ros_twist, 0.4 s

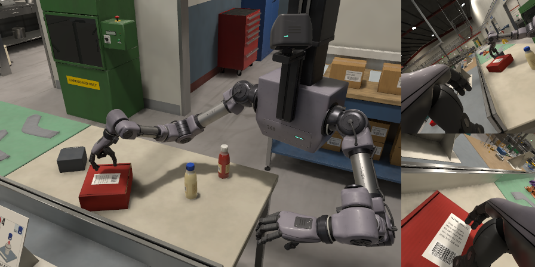R 530 -597 146, -11 10 -99, 71 -68 -15, 63, tips 15 9 124, 24 88 125, 5 86 126, -11 40 66, -27 37 59. L 535 226 288, 8 -45 -89, -34 83 -44, 66, tips 15 -6 124, 24 -87 126, 5 -87 125, -14 -87 122, -36 -87 109. Base. Camera 1142 509 966, -65 -58 -49, -67 75 -1

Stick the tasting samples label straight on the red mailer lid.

right_twist: {linear: {x: -0.130, y: 0.020, z: 0.130}, angular: {x: 0.00, y: 0.00, z: 0.00}}
right_gripper: {position: 0.061}
right_thumb: {thumb_x: 0.000, thumb_y: 0.000, thumb_z: 0.000}
right_index: {index_x: 0.000, index_y: 0.000, index_z: 0.000}
right_middle: {middle_x: 0.000, middle_y: 0.000, middle_z: 0.000}
right_ring: {ring_x: 0.000, ring_y: 0.000, ring_z: 0.000}
right_little: {little_x: 0.000, little_y: 0.000, little_z: 0.000}
left_twist: {linear: {x: 0.000, y: 0.000, z: 0.000}, angular: {x: 0.00, y: 0.00, z: 0.00}}
left_gripper: {position: 0.066}
left_thumb: {thumb_x: 0.000, thumb_y: 0.000, thumb_z: 0.000}
left_index: {index_x: 0.000, index_y: 0.000, index_z: 0.000}
left_middle: {middle_x: 0.000, middle_y: 0.000, middle_z: 0.000}
left_ring: {ring_x: 0.000, ring_y: 0.000, ring_z: 0.000}
left_little: {little_x: 0.000, little_y: 0.000, little_z: 0.000}
cmd_vel: {linear: {x: 0.000, y: 0.000}, angular: {z: 0.000}}
